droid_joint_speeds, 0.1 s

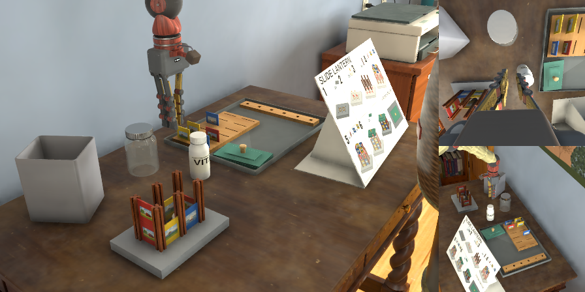R joints -5 52 23 57 1 48 27, 769 69 176, -1 1 -100, -38 -93 0, 20. Torso joints 399. Base. Camera 350 1041 629, 27 -85 -45, -96 -28 -3

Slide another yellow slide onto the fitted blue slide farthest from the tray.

[0.31, 0.10, -0.06, -0.11, 0.00, 0.07, -0.31, 0.85, 0.000, 0.000, 0.000, 0.00]
